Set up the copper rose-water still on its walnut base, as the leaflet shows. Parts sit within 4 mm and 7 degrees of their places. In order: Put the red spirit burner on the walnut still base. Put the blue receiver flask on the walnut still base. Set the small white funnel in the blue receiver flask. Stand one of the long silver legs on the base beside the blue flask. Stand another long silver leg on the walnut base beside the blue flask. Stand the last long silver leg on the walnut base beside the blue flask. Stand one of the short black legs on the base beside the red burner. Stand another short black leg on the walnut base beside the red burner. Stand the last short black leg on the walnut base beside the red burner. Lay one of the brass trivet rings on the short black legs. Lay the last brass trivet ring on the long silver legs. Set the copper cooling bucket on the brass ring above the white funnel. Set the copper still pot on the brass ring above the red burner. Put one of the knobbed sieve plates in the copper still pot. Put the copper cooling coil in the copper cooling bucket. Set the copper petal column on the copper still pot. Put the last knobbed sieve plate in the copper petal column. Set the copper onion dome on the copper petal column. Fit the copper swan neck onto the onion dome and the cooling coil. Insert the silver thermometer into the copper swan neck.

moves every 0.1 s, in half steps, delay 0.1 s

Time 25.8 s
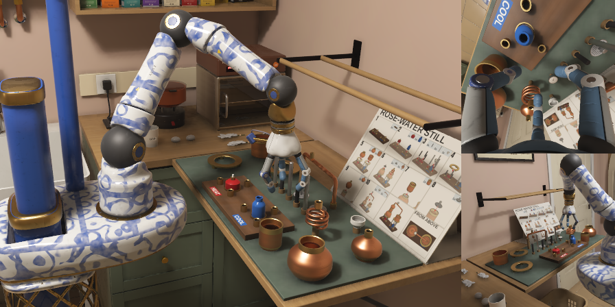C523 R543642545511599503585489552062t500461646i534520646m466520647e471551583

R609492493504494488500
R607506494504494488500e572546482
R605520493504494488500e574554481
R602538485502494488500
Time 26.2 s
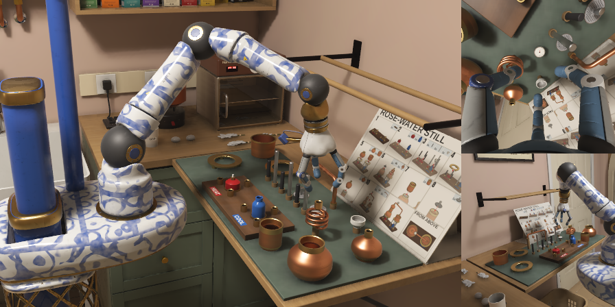C523 R566640543518598506581482555062t500461646i534520646m466520647e486559579

R592548476503494490500
R573554473502494495500
R553554477500496500500
R529544486499498503500
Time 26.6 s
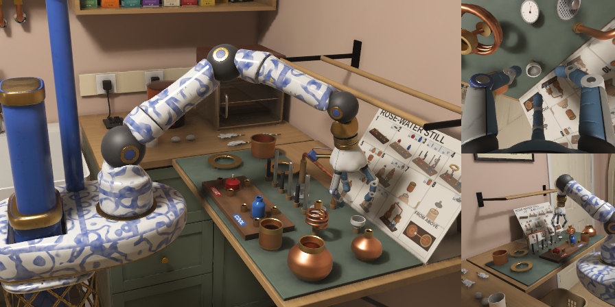C523 R585649539522597508578478558062t500461646i534520646m466520647e501572572

R511530496499500503500
R502514499
hold
hold
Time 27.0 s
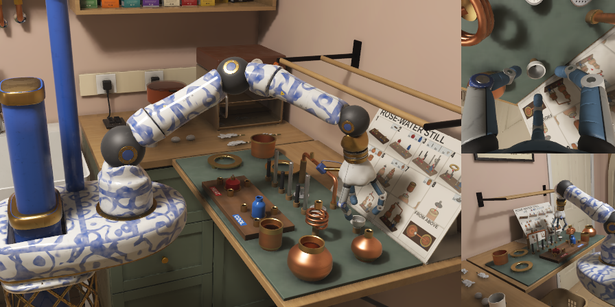C523 R589656537519598507578480559062t500461646i534520646m466520647e506578570

hold
R498508501498500501500t500505500i496498500m504498500
R498516501
R500526500i496498500m504497500
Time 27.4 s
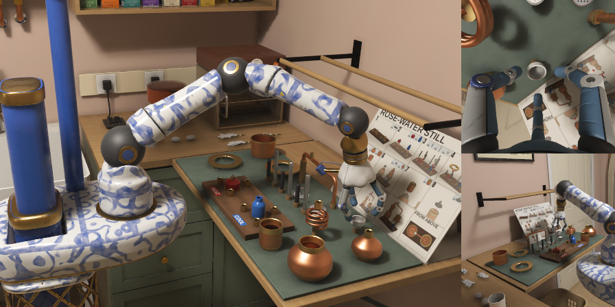C523 R589657537519598507578480559058t500463646i532519646m468519647e506578570

R500532500t500504500i496498500m504497500
R500528500t500504500i496498500m504497500e507516508
R500518500t500504500i497498500m505498500
R500508500t500504500i497498500m505498500
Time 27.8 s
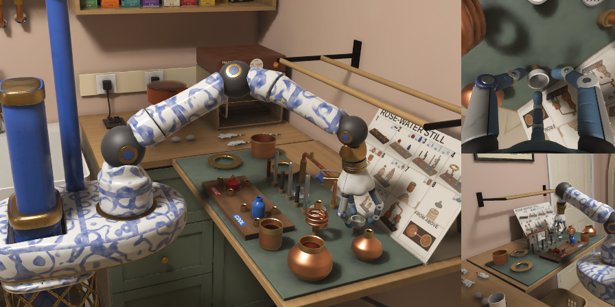C523 R589663537519598507578481559047t500469646i528517646m472515647e507580571

Rt500504500i497498500m504498500
Rt500504500i497498500m504497500
Rt500504500i497498500m504497500
R500500500t500504500i497498500m504497500
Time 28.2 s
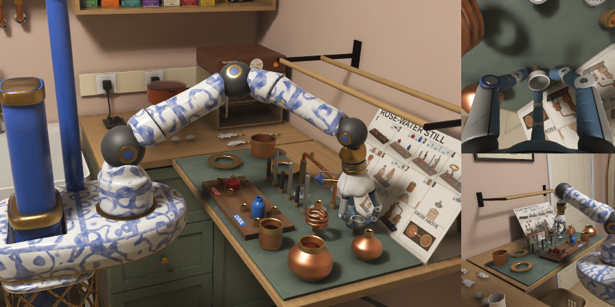C523 R589664537519598507578481559038t500473646i524514646m477513647e507581571

Rt500502500i497498500m502499500
R500498500t500502499m504498498
R500488500t500507497i491495496m510494495
R498474501t500511496i486492494m515491493
R493464503t500509497i489494495m511493495
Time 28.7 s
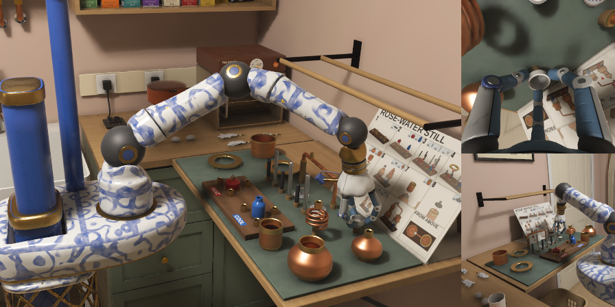C523 R589663537519598506578481559034t500475646i523513647m479512646e507581571

R486458508
R465452516
R445446524499500503500m511494496
R426446530t500509496m512494495
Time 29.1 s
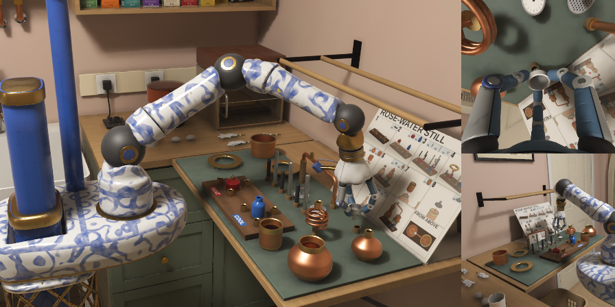C523 R585654539520598507578480559033t500475646i522513646m480511646e503574573

R414452528499500503500t500511496i488493495m513493494e429440537
R406458523500500504500t500512495i486492494m515492493
R402466518498500505500t500512495i485491493m516491492
R399474510
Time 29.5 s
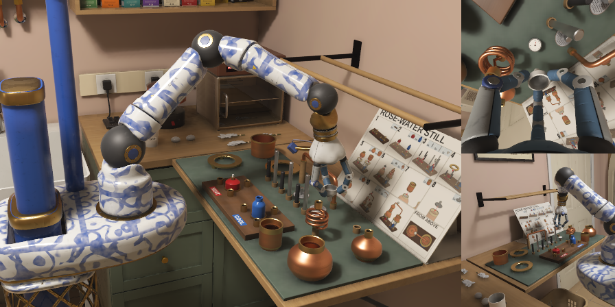C523 R567644545519598506578482559032t500476646i522513646m480511646e487561580

R395480507500500504500m515491493e414450506
R397484507498500505500e413456503
R397486507e410458495
R401488505500500504500e411462488
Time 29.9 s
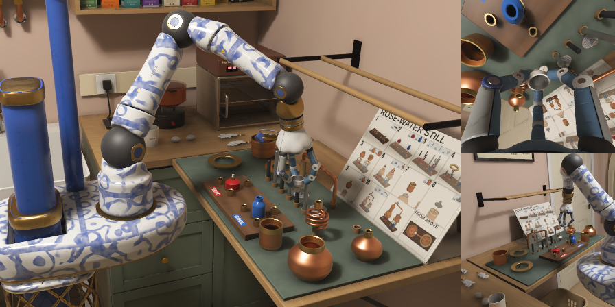C523 R546639546517598505579483560032t500476646i522513646m480511646e468549581

R409492504500502504500
R429506505
R452520504498500505500
R475526501
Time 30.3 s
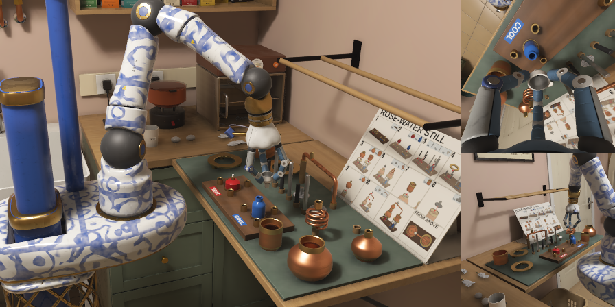C523 R527638547516599505579484559032t500476646i522513646m480511646e451543578

R491522499t500508497i490495496m510494496
R497512499500500500500
hold
Ri490494496
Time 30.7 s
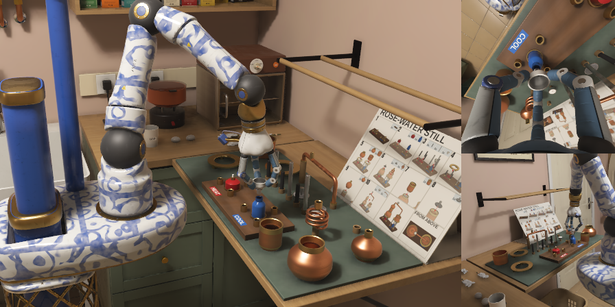C523 R524643548514599504579486559033t500476646i522513646m480511646e450543578

hold
R500502500
R502508499
R502514499502500499500
R502520499
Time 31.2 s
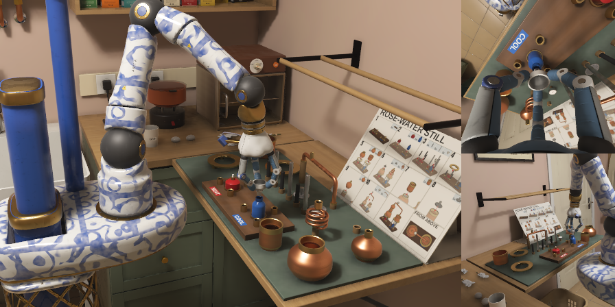C523 R524644547515599504579486559033t500476646i522513646m480511646e451543578

R502522499
R500520500
R500514500
R500508500
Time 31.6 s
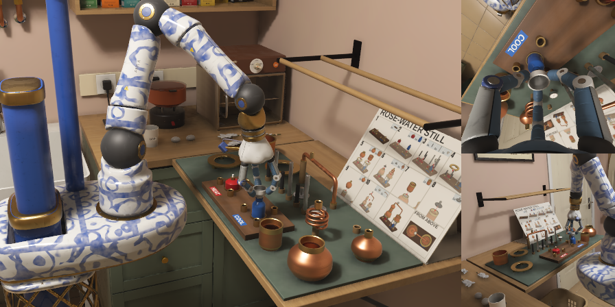C523 R524648547515599505579485559033t500476646i522513646m480511646e454543576

hold
Rt500509496i489493495m511493495
Rt500510496i487492494m513492494
Rt500508497i490494496m510494496
R500500500t500503499i497498499m504498499
R500498500t500499500i501500500m500501500
Rt500499500i501501500m499501500
Rt500498500i501501500m498501500
Rt500498500i502501500m498501500
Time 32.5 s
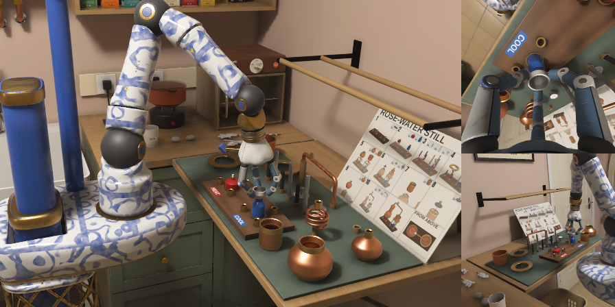C523 R524649548515599505579485559036t500474646i524514646m478512647e454543576

R500498500t500494500i505503500m494503500
R500486500m494503500
R500472500t500496500m495503500
R505460502t500498500e486500508
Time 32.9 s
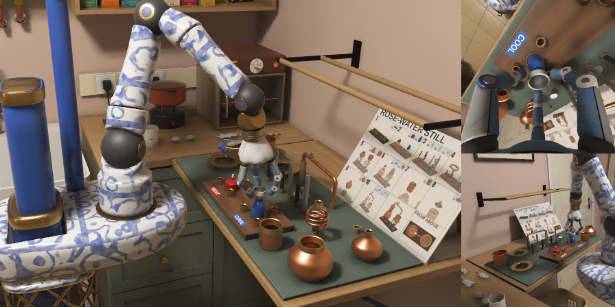C523 R524648548515599505579485559046t500469646i528516646m474515647e453543576

R517456506499498503500
R543462517498498505500
R569472526497500508500
R589478535496500510500e581542541
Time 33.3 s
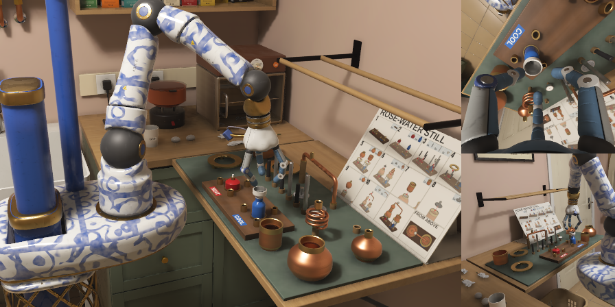C523 R528639549513599504579487560050t500467646i529517646m471516647e453543579

R595480539496500512500e592554543
R593484538496500512500e590556531
R584488533497500510500e579552516
R564500526499500507500e561544508
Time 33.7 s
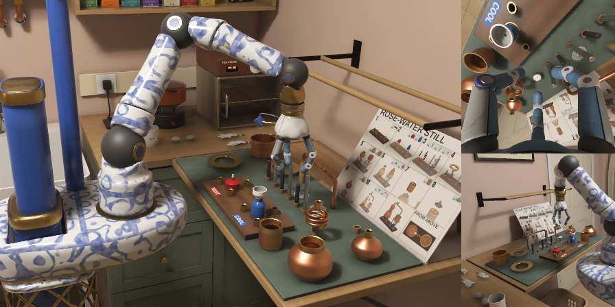C523 R547635557504600500580497560050t500467646i529517646m471516647e471554587

R546512518e543534504
R525520509500500500500
R508520503
R500514500
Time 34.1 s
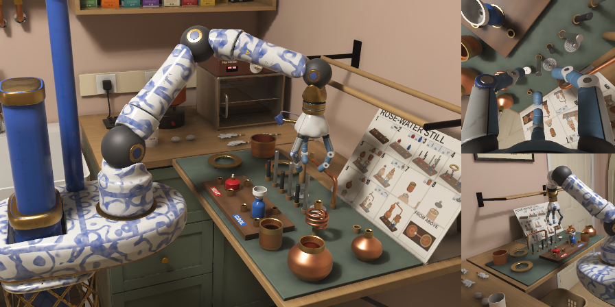C523 R558637561500600499580501560050t500467646i529517646m471517647e482562589

hold
R500500500
hold
R500500500t500502500i499499500m503499500
R500514500t500504500i497498500m505498500
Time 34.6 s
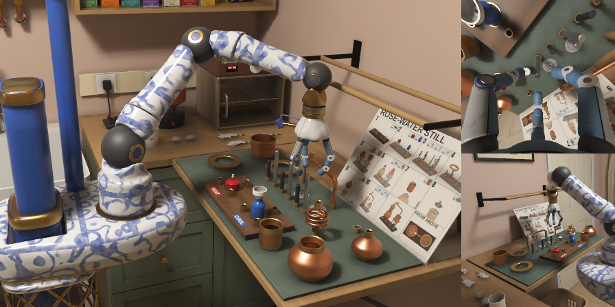C523 R558638561500600499580500560050t500467646i529517646m471517647e482562589

R500526500t500504500m505497500
R500530500t500504500i497498500m504497500
R499526498t500504501i497498501m504497500
R499516498t500504501i497498501m504497500
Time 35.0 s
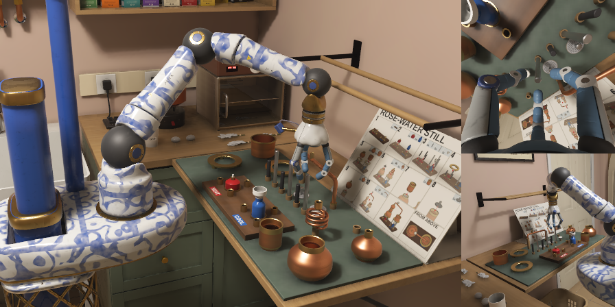C523 R558643561500600499580500560041t500471646i526515646m476514647e483563589

Rt500505500i496498500m505498500
Rt500506500i495497500m505498500
Rt500506500i495497500m505498500
Rt500506500i495497500m505497500
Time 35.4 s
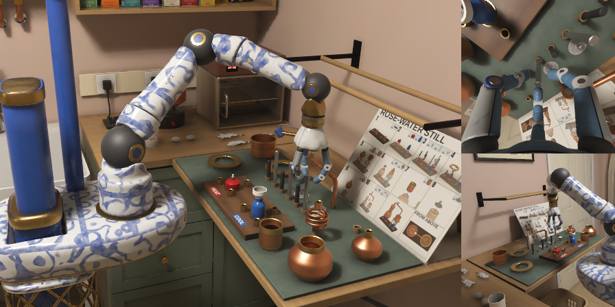C523 R558645561500600499580500560031t500477647i522513647m481511647e483564589

Rt500506500i495497500m505497500
Rt500506500i495497500m505497500
Rt500506500i495497500m505497500
Rt500506500i495497500m505497500
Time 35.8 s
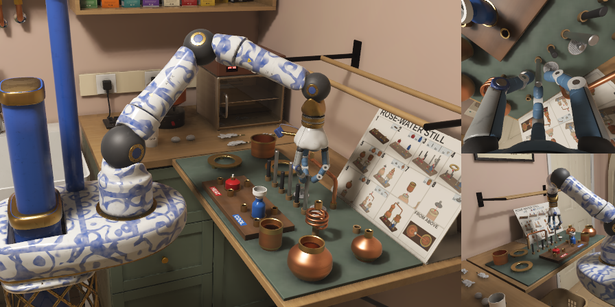C523 R558645561500600499580500560017t500485647i516509647m487508647e483564589

Rt500506500i495497500m505497500
Ri495497499m505497499
Rt500505497i493496496m507496496
R500498500t500510494i487493492m512492492
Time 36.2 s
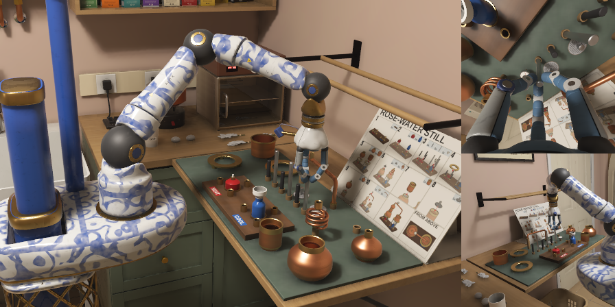C523 R558645561500600499580500560008t500490648i513507648m490506648e483564589

R500486500t500514491i483490488m517490487
R498472501t500513492i483490489m517491488
R492464497m516491489
R482462492t500512493i484491490e481482497
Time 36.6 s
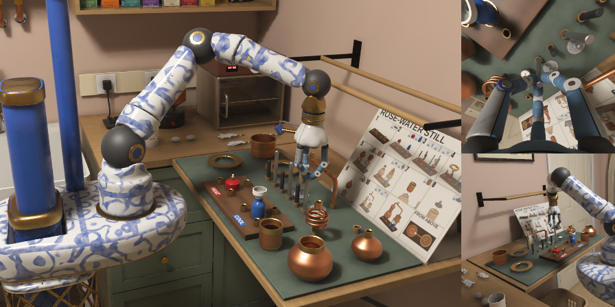C523 R558642561500600499580500560006t500491646i512507646m491505646e482563589

R456460481e461468494
R431460472503500501500e444454488
R419464465e434450481
R425470468e435456478
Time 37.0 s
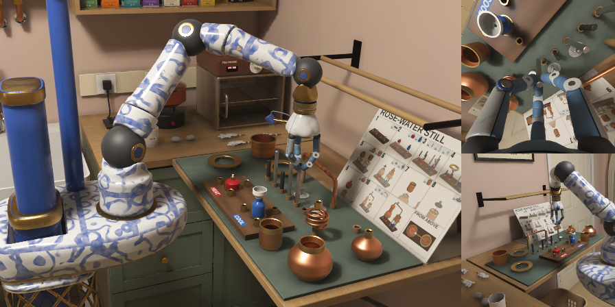C523 R549634558501600500580500560006t500491646i512507646m491505646e474556587

R440484474e450468481
R458498482501500502500e470482488
R477512490
R492518497
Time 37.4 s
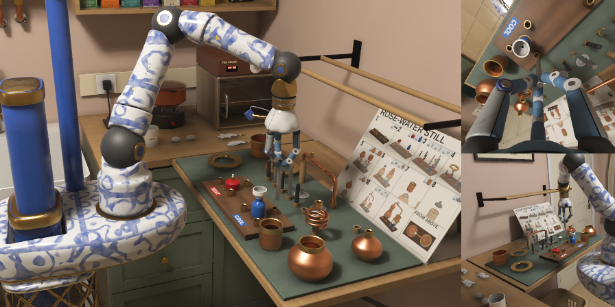C523 R536630552501600501580499560006t500491646i512507646m491505646e463548583

R500514500
R500506500i484490489m516492490
hold
hold
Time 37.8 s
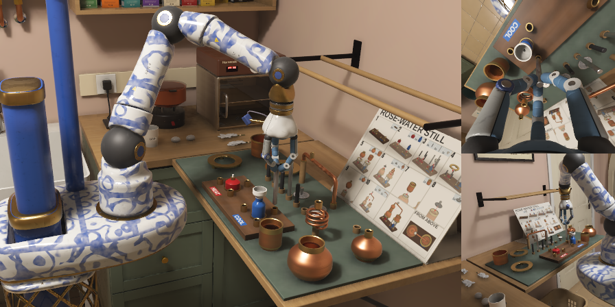C523 R535633552500600501580499560006t500491646i512507646m491505646e464549583

R500508500
R498518501502500499500
R498524501
R500524500
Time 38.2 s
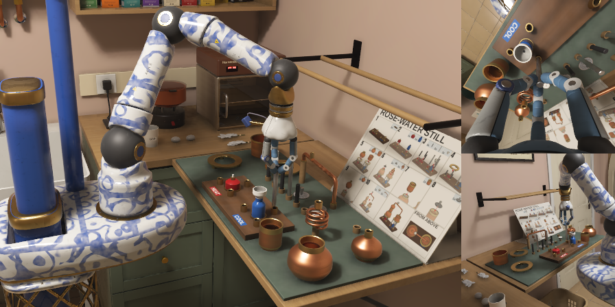C523 R535635552500600501580499560006t500491646i512507646m491505646e464549583

R500522500
R500518500
R500510500
hold
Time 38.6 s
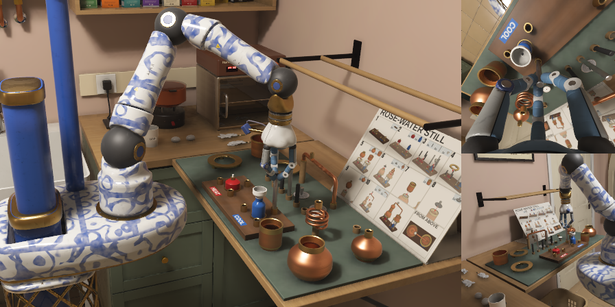C523 R535640552500600502580499560006t500491646i512507646m491505646e466550584

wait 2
Rt500506497i491495496m508496496
R500496500t500501500i499500500m501500500
Rt500499500i501500500m499500500
Rt500499499i501501499m499501499
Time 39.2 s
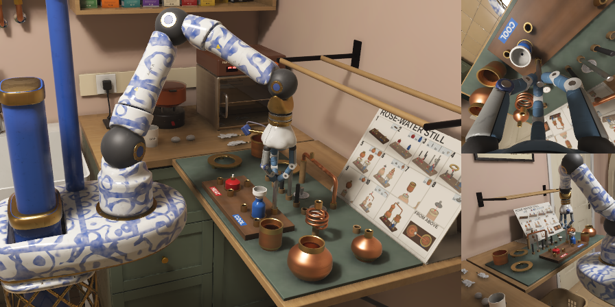C523 R535640552500600502580499560008t500490647i513508647m490506647e466550584

Rt500498499i501501499m499501499
R500498500t500497499i502501499m498501499
R499488498t500490500i507504500m492504500
R500474500t500490500i507504500m491505500
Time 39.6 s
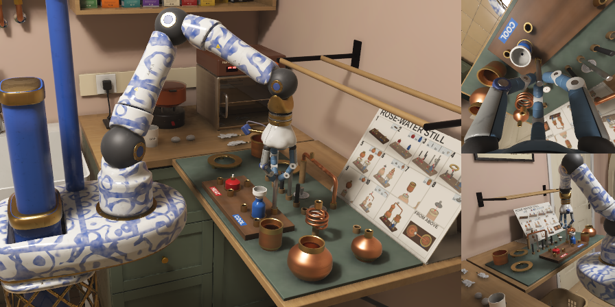C523 R535640552500600502580499560013t500487646i515509646m489507646e466550584

R502462506t500492501i505503501m493504501e487494501
R505458513i501500501e489496504
R514468535e494504513
R526480559498500501500
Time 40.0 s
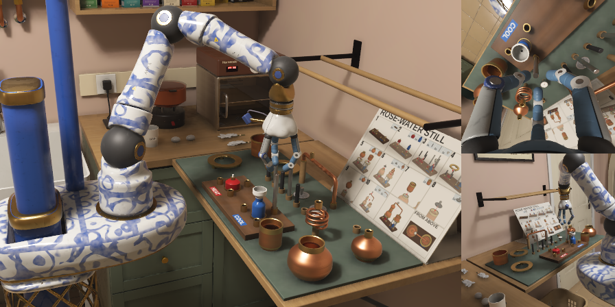C523 R536632554501600502580499560029t500477647i521512647m481511647e463548583

R536494578
R542504589498500501500
R541510587
R538514580497500499500e521536537
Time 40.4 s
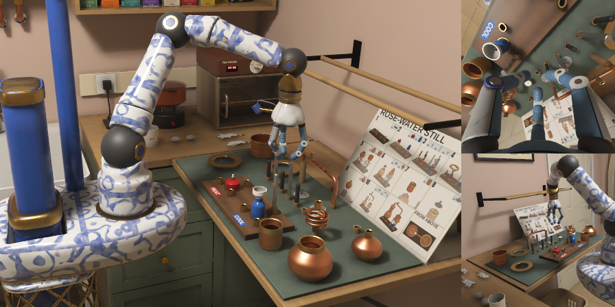C523 R544631570500600500580501560029t500477647i520511647m481511647e465553590

R529520562e519532531
R519526542e515524522
R510526520
R504524505
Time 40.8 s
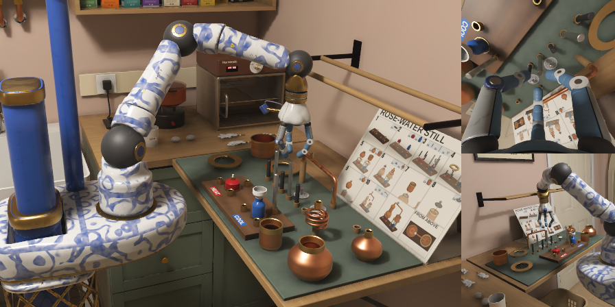C523 R549636582500600498580501560029t500477647i520511647m481511647e469559596

R500514500
hold
hold
hold
R500514500t500505500i494497500m505497500
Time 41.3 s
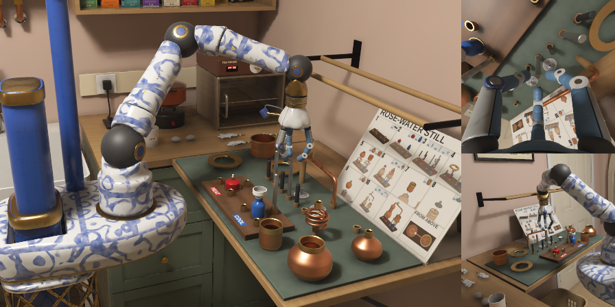C523 R549638582500600499580501560029t500477647i520511647m481511647e470560597

R500528500
R499532498t500505500m505497500
R499526498t500505500i494497499m505497500
R500514500502500499500t500505500i494497500m505497500
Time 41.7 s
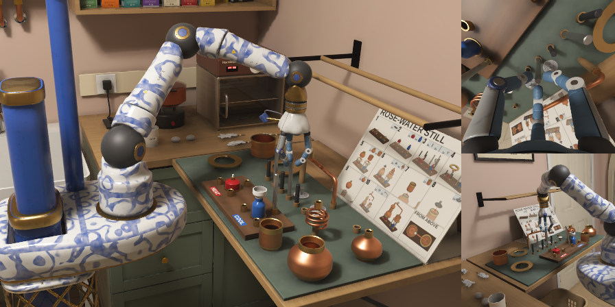C523 R549643582500600499580501560019t500482647i515508647m485509647e471561598

Rt500505500i495497500m505497500
Rt500505500i495497500m505497500
Rt500501500i498499499m502499499
R500498500t500505497i492495495m508495495
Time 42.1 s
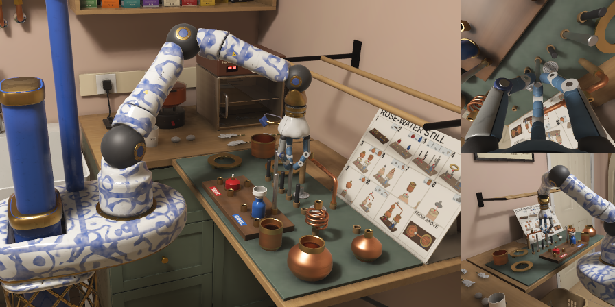C523 R549645582501600499580500560009t500487647i510506648m489506648e471562598

R500488500t500510494i486492491m514492491
R499474498t500513492i483490488m517490488
R496464495t500513493m517491489e492492497
R488462492i484491490
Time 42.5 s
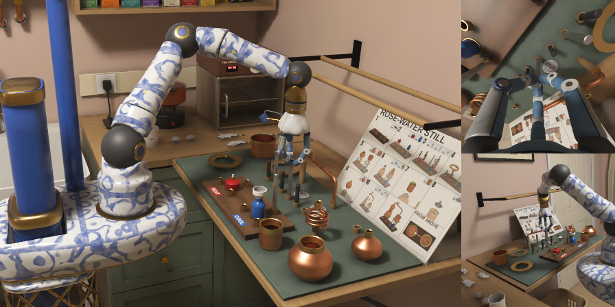C523 R549641582501600500580500560006t500488646i509505646m490505646e471561597

R470466478t500512494m516491490
R450470460501500502500
R433472445e450458471
R424474440e441456465
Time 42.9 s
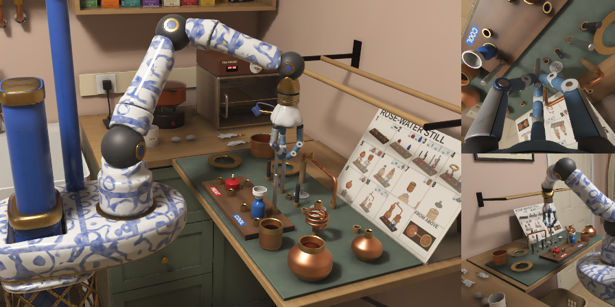C523 R541635576500600500580500560006t500488646i509505646m490505646e465555594

R418476436499500503500e436456459
R418478434500500504500e437460454
R424480440e441468461
R434486449e450480472
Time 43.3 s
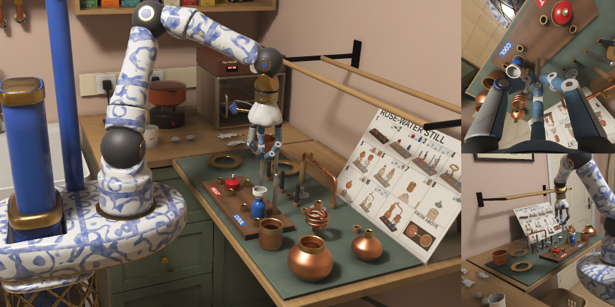C523 R525630563499600501580500560006t500488646i509505646m490505646e451546585

R450502462
R466516475499500503500
R484522487
R493522494
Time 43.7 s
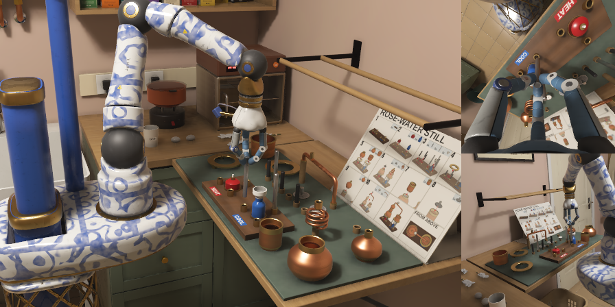C523 R515631556498600501580501560006t500488646i509505646m490505646e443543581

R499514498
hold
hold
hold
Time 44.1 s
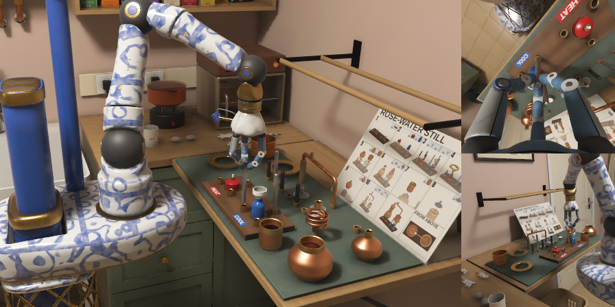C523 R515634555498600501580501560006t500488646i509505646m490505646e444543580

R500506500499500498500
R501516502499500496500
R499524503
R500526500
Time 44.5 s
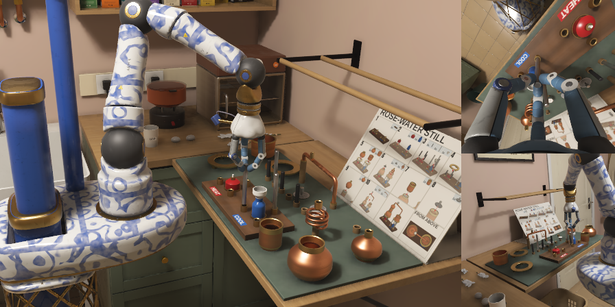C523 R515636555500600500580500560006t500488646i509505646m490505646e444543581

R500522500
R500518500
R500510500
hold
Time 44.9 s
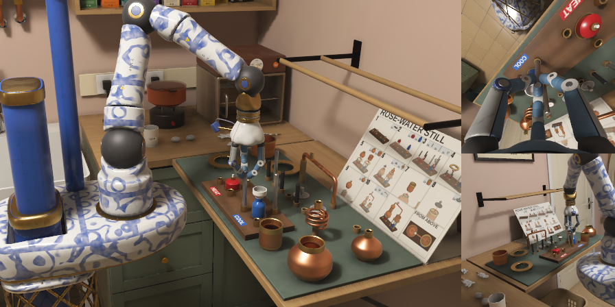C523 R515641555500600500580500560006t500488646i509505646m490505646e446543580

R500500500
hold
Rt500509495i488493493m512493493
Rt500503499i496498498m504497498
R500498500t500499500i501500500m499500500
Rt500499500i501501500m499501500
Rt500498500i501501500m499501500
Rt500498499i502501499m498501499
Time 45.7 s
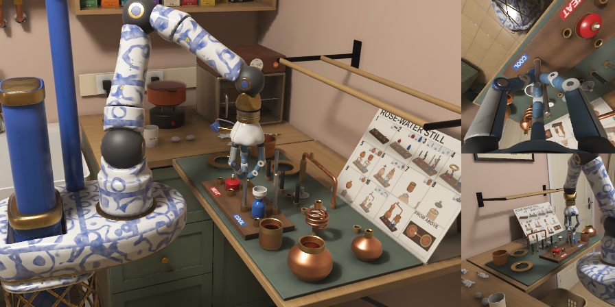C523 R515641555500600500580500560010t500486647i511506647m488506647e446543580

R500498500t500495500i506503500m495503500
R500488500t500492500i509505500m492505500
R500476500
R501464504
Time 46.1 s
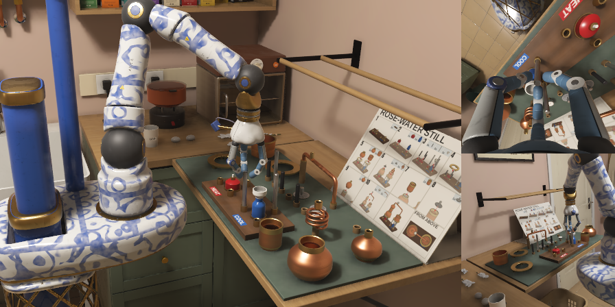C523 R515639555500600500580500560023t500479646i517509647m483510647e445543580

R506458510
R516466530
R527478552
R538490573
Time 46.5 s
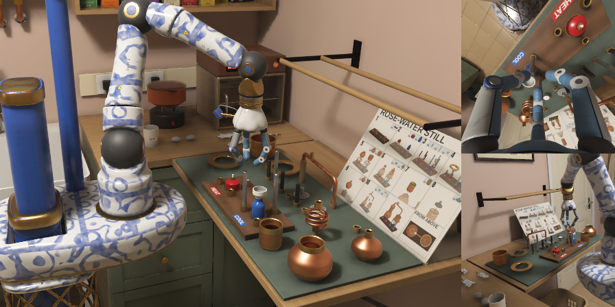C523 R517631560500600500580500560030t500477646i520511647m480511647e443543581

R545498585e525522542
R548502588
R549504590499500498500
R549504590
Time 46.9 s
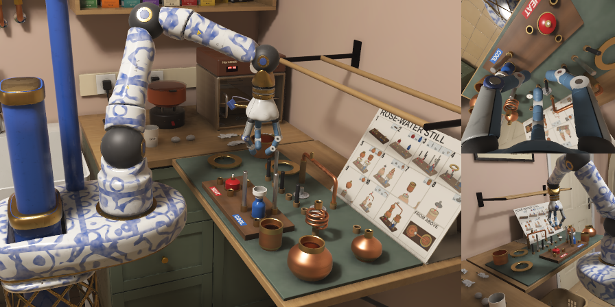C523 R527631578499600499580501560030t500477646i520511647m480512647e448547589

R549506590
R547506585e535540540
R541508576e534540536
R533518560e528532528
